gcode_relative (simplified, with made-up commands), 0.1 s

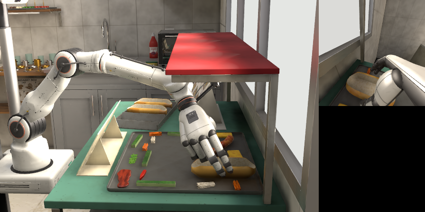R 822 -317 58, 47 0 -88, 1 -100 0, 106, tips 21 3 177, 34 130 178, 9 130 178, -14 57 94, -30 55 84. Base. Camera 720 -1406 540, -8 96 -27, 100 8 -2

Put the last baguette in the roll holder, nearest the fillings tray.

G91 G1 X0.6 Y-0.3 Z-3.5 A0.0 B0.8 C0.2 S106.0
